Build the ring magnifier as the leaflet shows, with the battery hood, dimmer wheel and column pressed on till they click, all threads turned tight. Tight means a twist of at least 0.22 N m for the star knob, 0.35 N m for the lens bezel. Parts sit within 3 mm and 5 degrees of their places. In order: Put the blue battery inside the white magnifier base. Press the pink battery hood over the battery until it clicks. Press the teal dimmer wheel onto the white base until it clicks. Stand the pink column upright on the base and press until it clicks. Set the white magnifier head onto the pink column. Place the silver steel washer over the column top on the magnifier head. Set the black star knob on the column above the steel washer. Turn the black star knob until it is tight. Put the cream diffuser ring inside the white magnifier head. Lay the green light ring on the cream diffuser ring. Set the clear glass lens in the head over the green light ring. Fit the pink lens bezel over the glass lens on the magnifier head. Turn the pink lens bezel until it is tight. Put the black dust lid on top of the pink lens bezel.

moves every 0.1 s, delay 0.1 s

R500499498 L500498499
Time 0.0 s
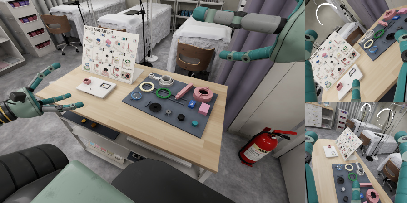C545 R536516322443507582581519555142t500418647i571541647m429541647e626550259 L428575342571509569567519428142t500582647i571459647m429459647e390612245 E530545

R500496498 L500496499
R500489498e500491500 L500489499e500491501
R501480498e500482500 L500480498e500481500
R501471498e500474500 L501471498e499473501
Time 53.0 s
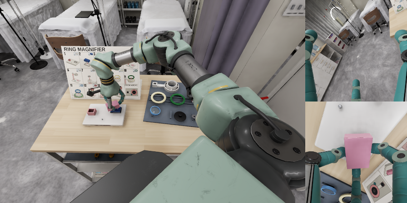C548 R451639368500600494502506600044t500473645i532516646m478514645e516556358 L372574201459510591590519538142t500582647i571459647m429459647e450611132 E460549

Rt501510496i477486490
R501499500
Rt501510496m508497497
hold
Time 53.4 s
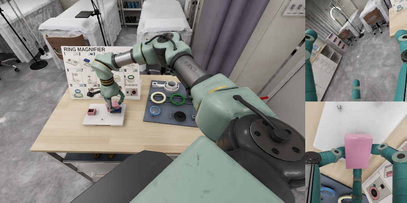C548 R451639368500600495501505600044t500472645i531517646m478516645e516556358 L372574201459509591590519538142t500582647i571459647m429459647e450611132 E460549

hold
R503499501
hold
hold
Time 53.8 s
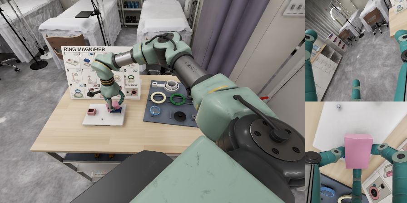C548 R451639368500600495501505600044t500472645i530516646m478515645e516556358 L372574201459509591590519538142t500582647i571459647m429459647e450611132 E460549

hold
R502499499501503500500
R503499498502507500500
R504498497503512500500
R506498496504517500500
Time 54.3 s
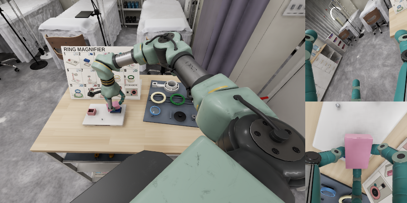C548 R452639368500600496508504600044t500472645i530516646m478515645e517556358 L372574201459509591590519538142t500582647i571459647m429459647e450611132 E460549

R506498495504521501500
R507499495505523501500
R506499495505521501500
R505499495504519501500
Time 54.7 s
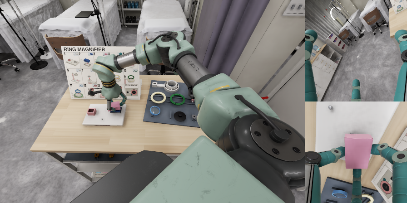C548 R453639367499600502532498595044t500472645i530516646m478515645e520556359 L372574201459509591590519538142t500582647i571459647m429459647e450611132 E460549

R504499496503515501500
R503499497503511500500
R503499498502507500500
hold
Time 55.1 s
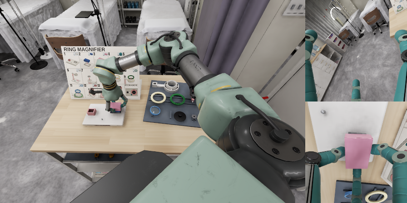C548 R454639366499600506545496589044t500472645i530516646m478515645e521556359 L372574201459509591590519538142t500582647i571459647m429459647e450611132 E460549

R502498500500501500500
hold
hold
R501499499
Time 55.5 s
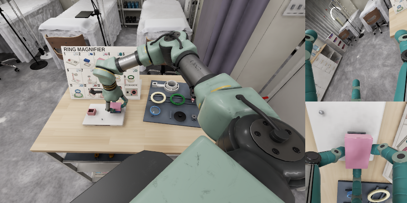C548 R454639366499600506547495588044t500472645i530516646m478515645e521555359 L372574201459509591590519538142t500582647i571459647m429459647e450611132 E460549

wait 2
R501500499
R501501499499500501500t501510497i477487490
R501502499
R501502499
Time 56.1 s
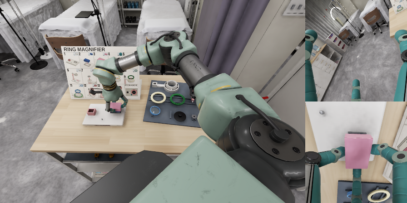C548 R454639366499600505547496588044t500472645i530517646m478515645e521556359 L372574201459509591590519538142t500582647i571459647m429459647e450611132 E460549

R501503500t501510496i477485489
R501504500
R501505500t501510496i478486490m509499497
R501505499
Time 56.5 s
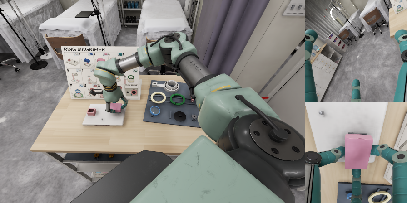C548 R454641366498600505547496588043t500472645i529517645m477515645e521557359 L372574201459509591590519538142t500582647i571459647m429459647e450611132 E460549

R501506499
R501506499
R501506500
R501505500
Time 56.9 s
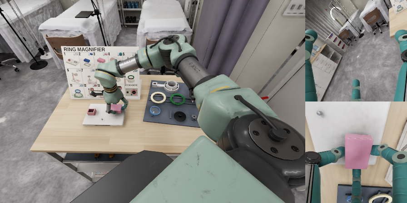C548 R454643366498600505547496588043t500472645i529517645m477515645e521558359 L372574201459509591590519538142t500582647i571459647m429459647e450611132 E460549

hold
Rt501510497i480486491m509500499
R502503500
Rt501511496
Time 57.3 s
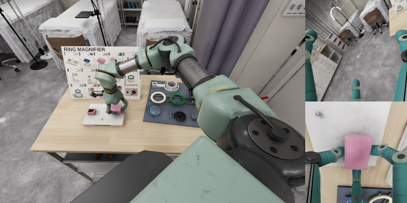C548 R454644366498600505547496588044t500471646i529516645m477515645e520559359 L372574201459509591590519538142t500582647i571459647m429459647e450611133 E460549

hold
R501499500500500500500
R502498499
hold
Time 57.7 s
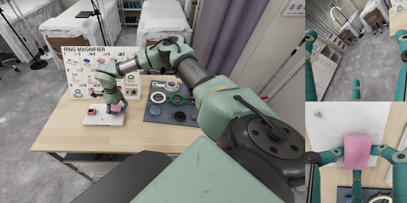C548 R454644366498600506547496588044t500471646i529516645m478515645e520559359 L372574201459509591590519538142t500582647i571459647m429459647e450611132 E460549

hold
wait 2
Rt501514495i475483488m511496496
R502502499t501519492i469480482m518492492
R502505500t501520491i468480481
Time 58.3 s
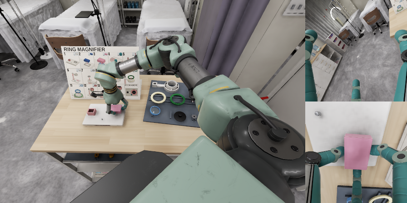C548 R454644366499600506547496588043t500471646i529516645m478515645e520559359 L372574201459509591590519538142t500582647i571459647m429459647e450611132 E460549

R502508500t501520491m518492492
R501509499t501520491i470481484m517492493
R501510499t501520492i472482486
R502510499t501519492i472481485
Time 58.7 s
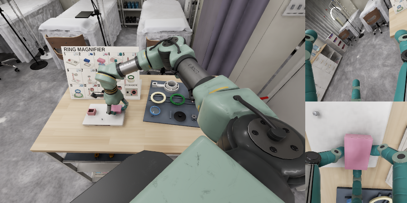C548 R454645366498600506547496588042t500472645i528517644m478516645e520560359 L372574201459509591590519538142t500582647i571459647m429459647e450611133 E460549

hold
hold
Ri472483487m521484487
hold
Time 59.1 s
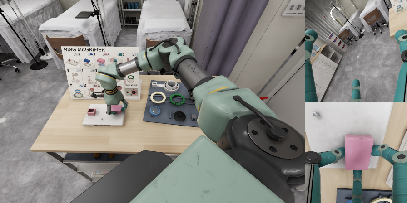C548 R453646366497600505547496588042t500473644i529518645m479516645e520560359 L372574202459509591590519538142t500582647i571459647m429459647e450611133 E460549

hold
R501498500
R502496500t500514495i478486492m516488492
Rt500505499i492495498m506496498
R502497499t500499500i500501500m500501500
Rt500498500i501501500m499501500
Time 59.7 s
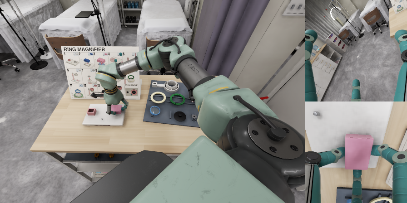C548 R454645366498600505547496588044t500472645i530518646m478516645e521559359 L372574201459510591590519538142t500582647i571459647m429459647e450611132 E460549

Rt500497499i502501499m498501499
Rt500497500i502501500m497502500
Rt500493501i505502500m491503501
Rt500493502i505502501m491503502
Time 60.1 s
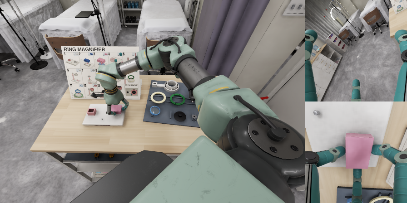C548 R454645366498600505547496588053t500467645i533520646m474518645e520559359 L372574201459509591590519538142t500582647i571459647m429459647e450611132 E460549

Rt500494501i503501501m492502501
Ri499499501
Rt500498500
hold
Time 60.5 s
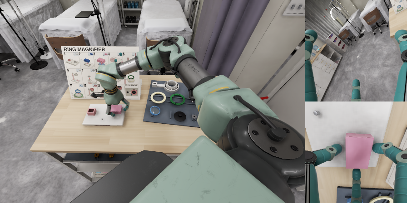C548 R454645366498600505547496588063t500461646i534520647m467520646e520559359 L372574201459509591590519538142t500582647i571459647m429459647e450611132 E460549

Rm499500500
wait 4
R500499499
hold
hold
hold
R502496500
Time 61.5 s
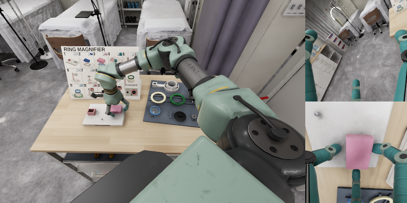C548 R454645365498600505547496588063t500461646i534520647m466520646e520559359 L372574201459509591590519538142t500582647i571459647m429459647e450611132 E460549

R502492499
R502485499
R504479498500501500500
R517471497501505501500
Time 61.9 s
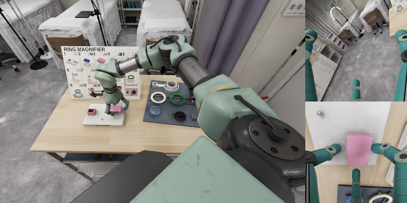C548 R454641365498600506547496588063t500461646i534520647m466520646e521557359 L372574201459509591590519538142t500582647i571459647m429459647e450611132 E460549

R534466495502510503500
R555470494505515506500
R570478492507519508500t500503500i496498500m503498500
R578487491509523509500t500511500i490494500m510494500
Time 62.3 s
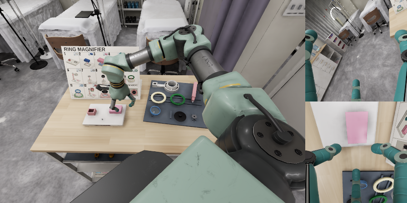C548 R472631363493599513562494578059t500463646i532519647m467519646e539551362 L372574201459509591590519538142t500582647i571459647m429459647e450611132 E460549

R580491491509526509500i490494500
R580494491507528508500t500502500i497498499m503498499
R579495491505530507500t500509497i487492495m512493495
R579496491502531505500t500501500i498498499m502499500
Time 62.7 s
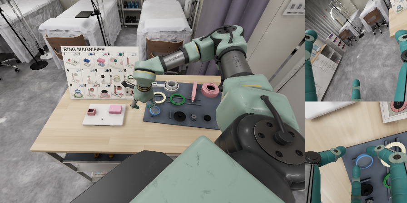C548 R495629361489597523582496557041t500470646i524514645m476514645e568551357 L372574201459509591590519538142t500582647i571459647m429459647e450611132 E460549

R579496492500532504500t500510498i488493496m511493497
R579496492498533503500t500499502i503502503m497501503
R579497492498533502500t500504499i495497499m505497499
R579497492497533502500t500497502i506503503m495503503
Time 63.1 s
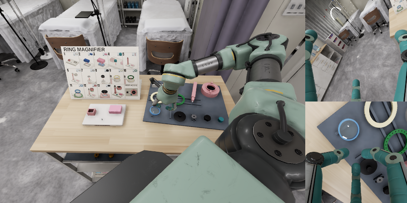C548 R525628359495597525598500517028t500476645i518510645m481511645e593553344 L372574201459509591590519538142t500582647i571459647m429459647e449611132 E460549

R579498492497533502500t500498501m497502501
R579498492495533501500
R579499492493532501500
R579499493490530501500i501501500e544502437
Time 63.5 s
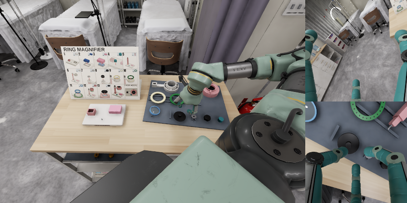C548 R549628357501598521599502484036t500474647i523513647m477513646e613553325 L372574201459509591590519538142t500582647i571459647m429459647e449611132 E460549

R579500493488528502500e538505437
R578501493487526504500
R576503493488524504500
R568506494491519503500
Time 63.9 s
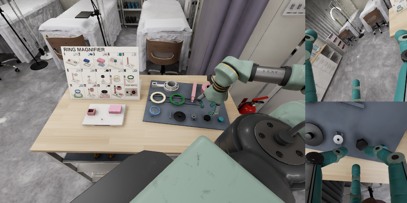C548 R575629354502600506589501454037t500474647i523513647m477513646e624554304 L372574202459509591590519538142t500582647i571459647m429459647e449611133 E460549

R557510495494515502500
R538515496497510501500e506503481
R522518498e503506490
R508514499499502500500e500506499
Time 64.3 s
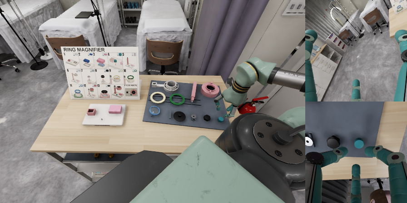C548 R591634353500600500581500441037t500474647i523513647m477513646e627554296 L372574202459509591590519538142t500582647i571459647m429459647e449611133 E460549

Re500504500
hold
hold
hold
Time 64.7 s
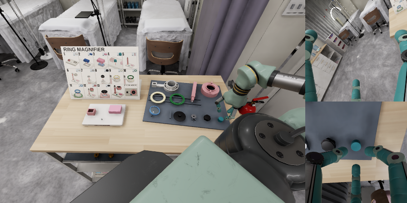C548 R591635353500600500581500441037t500474647i523513647m477513646e627555296 L372574202459509591590519538142t500582647i571459647m429459647e449611133 E460549

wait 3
R499499499
hold
hold
R499498500
hold
hold
R500508500
R500517500
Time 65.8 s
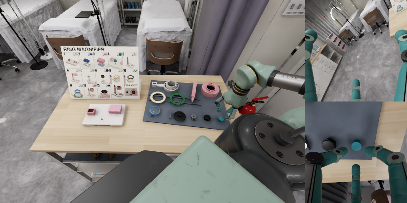C548 R591636353500600500581500441037t500474647i523513647m477513646e627555296 L372574202459509591590519538142t500582647i571459647m429459647e449611132 E460549

R500525500
R500527500
R499524500
R499519499e498508504
